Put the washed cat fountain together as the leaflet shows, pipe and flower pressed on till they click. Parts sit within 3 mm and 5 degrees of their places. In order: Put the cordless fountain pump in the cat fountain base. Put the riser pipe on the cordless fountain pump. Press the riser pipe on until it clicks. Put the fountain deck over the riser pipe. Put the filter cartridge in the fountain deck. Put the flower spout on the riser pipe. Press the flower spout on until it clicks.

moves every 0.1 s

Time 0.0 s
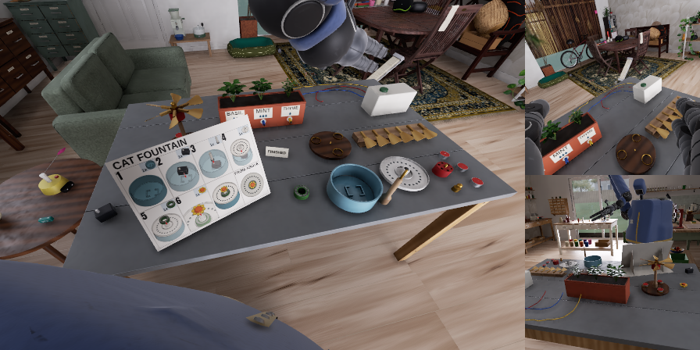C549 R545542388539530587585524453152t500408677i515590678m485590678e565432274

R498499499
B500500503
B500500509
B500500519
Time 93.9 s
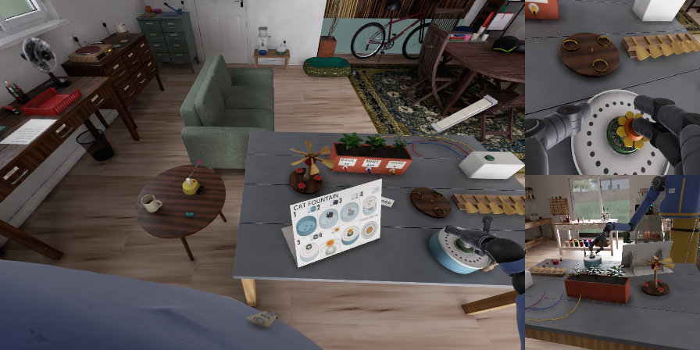C549 R703695345545569557587481455051t500463677i515536678m485537676e632667190

hold
Rm500498504
R500518499m500498504
R500512499m500498504e497503504
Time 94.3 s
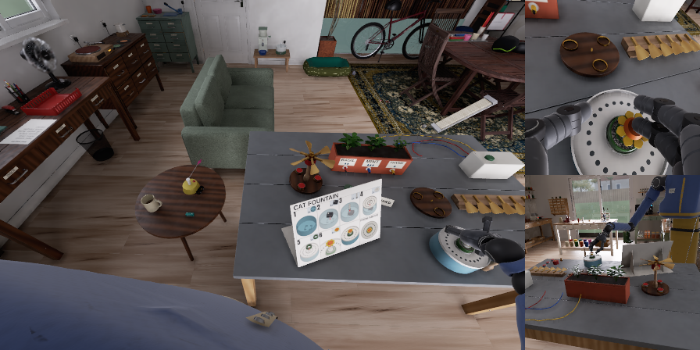C549 R703694344545569557587480455051t500463677i515536678m485536677e632667189

R500502500m500498504e498502507
R500490501e499502510
R499480501m500500502e499501512
R499474500m500501499e501499511
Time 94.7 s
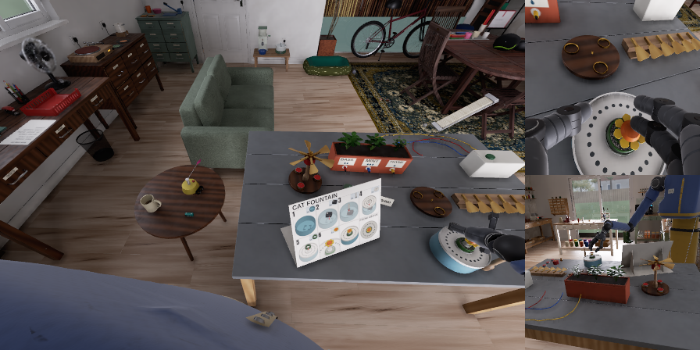C549 R701689344543570557588484454050t500463677i515536678m485535681e630667191

R497475499t500498500i500502501m500503498e502498510
R497480499500500501500m500503498e503498509
R498482499t500495500i500504500m500505498e504498509
R499481500m500504499e504498510
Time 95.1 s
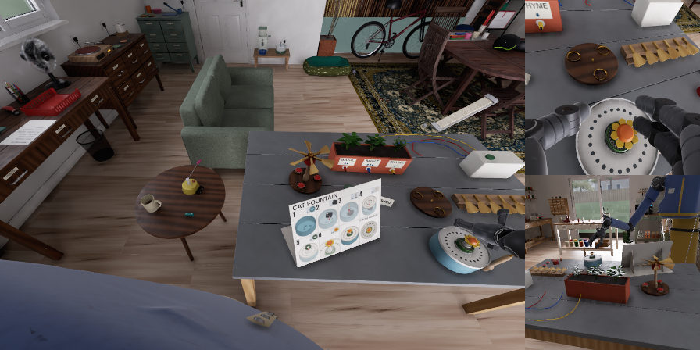C549 R701682344542571557588485454057t500459677i515539678m485539678e632667194

R499478501t500495500i500505500m500505500e505497512
R499476500i500504500m500504500
R499478500t500496500i500505500m500505500
R499480500t500497500
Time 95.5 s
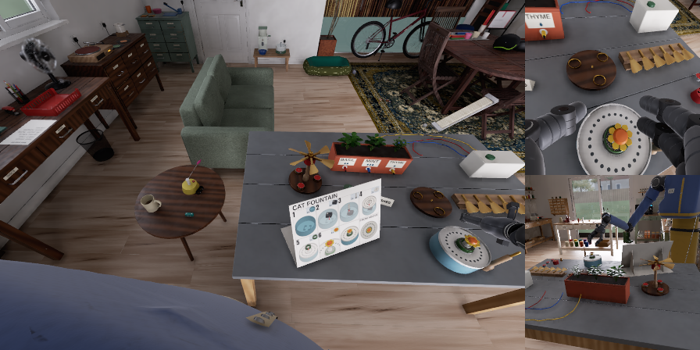C549 R701674344542570557588485454065t500455677i515543678m485543678e633666199

R499483500t500497500i500503500m500503500
R498488500
R499493500
hold
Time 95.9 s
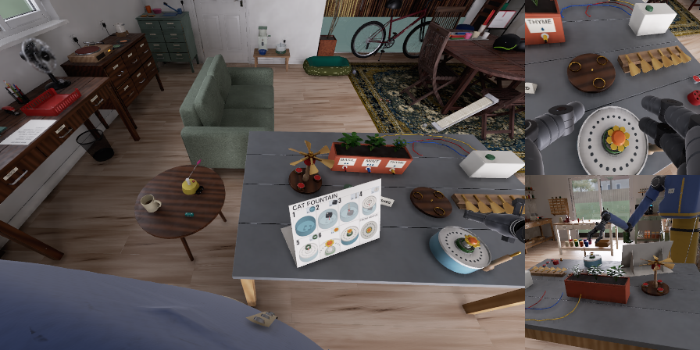C549 R701669344542571557588485454070t500453677i515546678m485546678e634665202

R499498499
hold
R498498500
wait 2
R498499499
hold
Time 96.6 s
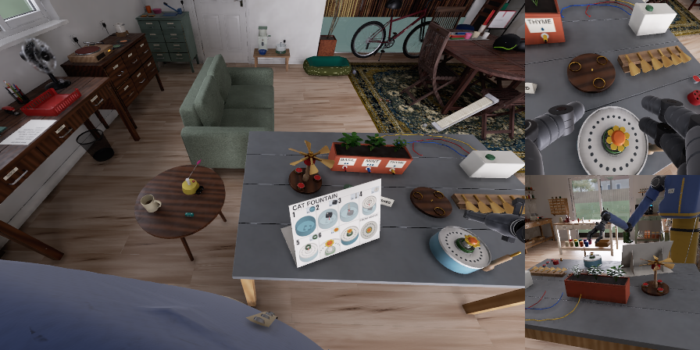C549 R701669344542571557588485454070t500453677i515546678m485546678e634665202

hold
hold
hold
hold
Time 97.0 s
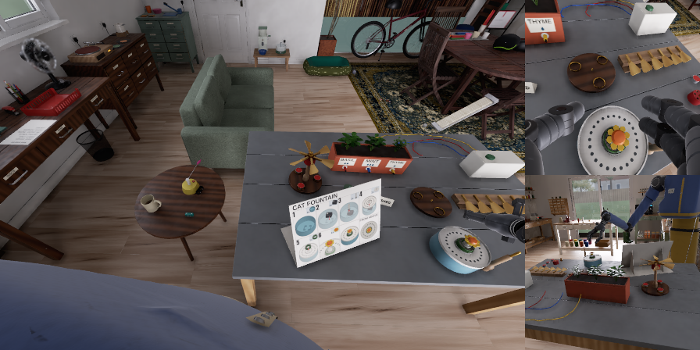C549 R701669344542571557588485454070t500453677i515546678m485546678e634665202

hold
hold
hold
hold
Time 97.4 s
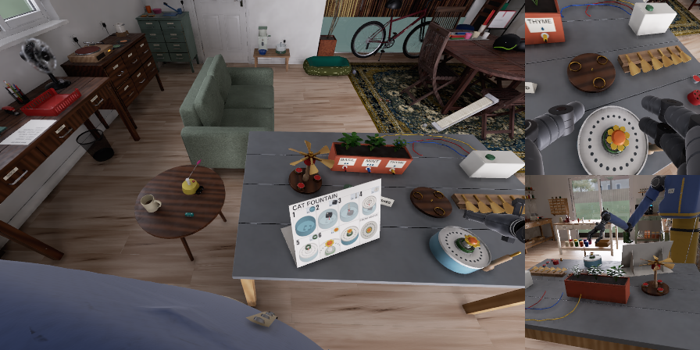C549 R701669344542571557588485454070t500453677i515546678m485546678e634665202

done
